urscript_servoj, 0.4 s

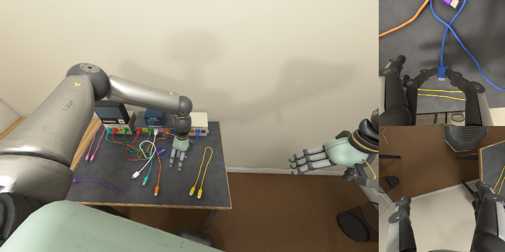R joints 144 57 -140 126 -74 20 59, 424 -331 275, 0 0 -100, 0 100 0, 126, tips 0 -75 145, 23 74 147, 0 74 147, -23 74 147. L joints 93 27 -118 97 -66 3 -29, 488 152 56, -9 2 -100, 99 -14 -9, 12, tips 0 15 143, 23 -78 145, 0 -15 146, -23 -77 145. Torso joints 803. Base. Camera 131 19 706, 64 17 -75, 25 -97 0
servoj([2.5094, 1.0019, -2.4425, 2.1927, -1.2846, 0.3501, 1.0314]) # right
rq_move(0) # right
set_thumb([0.000, -0.075, 0.145]) # right
set_index([0.023, 0.074, 0.147]) # right
set_middle([0.000, 0.074, 0.147]) # right
set_ring([-0.023, 0.074, 0.147]) # right
servoj([1.6145, 0.4755, -2.0602, 1.6985, -1.1455, 0.0536, -0.5039]) # left
rq_move(230) # left
set_thumb([0.000, 0.015, 0.143]) # left
set_index([0.023, -0.078, 0.145]) # left
set_middle([0.000, -0.015, 0.146]) # left
set_ring([-0.023, -0.077, 0.145]) # left
set_torso([0.803])
set_base([0.000, 0.000, 0.0000])

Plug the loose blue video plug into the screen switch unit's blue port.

servoj([2.5103, 1.0024, -2.4422, 2.1933, -1.2848, 0.3503, 1.0315]) # right
servoj([1.5497, 0.4161, -2.0912, 1.6746, -1.1022, -0.0034, -0.5987]) # left
rq_move(255) # left
set_thumb([0.000, -0.018, 0.123]) # left
set_middle([0.000, 0.034, 0.108]) # left
set_base([0.000, 0.000, -0.0003])
